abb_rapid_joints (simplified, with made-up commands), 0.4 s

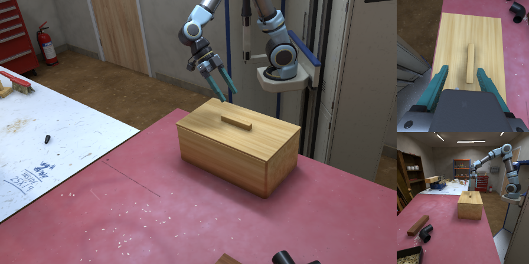R joints 94 18 43 110 29 64 -111, 504 -410 265, 44 44 -79, 70 -71 0, 56. Torso joints 740. Camera 1619 -561 896, -82 3 -57, 9 99 -8
MoveAbsJ [94.3,18.3,43.3,110.4,28.6,64.1,-111.1], v10, fine, tool0;
g_MoveTo 55.6;
Set_torso [740.4];

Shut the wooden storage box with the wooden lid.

MoveAbsJ [97.8,14.8,43.0,110.2,29.7,69.4,-113.0], v100, fine, tool0;
